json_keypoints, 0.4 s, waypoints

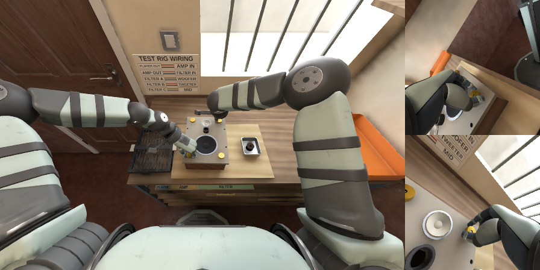R 575 -72 124, 1 1 -100, 95 -30 1, 5, tips 14 27 104, 13 53 105, 5 38 54, -8 36 47. L 377 59 122, -1 0 -100, 24 97 0, 7, tips 16 -27 104, 13 -55 104, 5 -37 53, -9 -36 47. Base. Head 0 55. Camera 127 3 635, 57 0 -82, 0 -100 0
{"right": {"points": [574.3, -73.3, 244.2, 563.2, -68.5, 124.1, 587.4, -76.1, 124.2], "thumb": [13.7, 27.4, 103.7], "index": [13.4, 52.9, 105.1], "middle": [5.3, 37.7, 53.6], "ring": [-8.5, 35.8, 47.3]}, "left": {"points": [378.2, 58.5, 242.0, 380.6, 71.7, 122.0, 374.1, 45.8, 122.0], "thumb": [16.1, -26.8, 104.2], "index": [12.7, -54.7, 104.4], "middle": [5.2, -37.5, 53.1], "ring": [-8.5, -35.9, 46.9]}, "base": [0.0, 0.0, 0.000], "head": [0.002, 0.960]}

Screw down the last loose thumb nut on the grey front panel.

{"right": {"points": [574.1, -74.1, 243.3, 566.8, -67.1, 123.3, 582.2, -79.9, 123.3], "thumb": [13.1, 36.4, 100.7], "index": [15.1, 37.8, 100.5], "middle": [5.3, 37.7, 53.7], "ring": [-8.5, 35.9, 46.9]}, "left": {"points": [379.5, 57.2, 243.1, 386.0, 65.2, 123.1, 374.1, 49.1, 123.1], "thumb": [11.2, -38.3, 100.3], "index": [14.1, -44.2, 102.0], "middle": [5.2, -37.6, 53.1], "ring": [-8.5, -36.0, 46.8]}, "base": [0.1, -0.1, 0.000]}
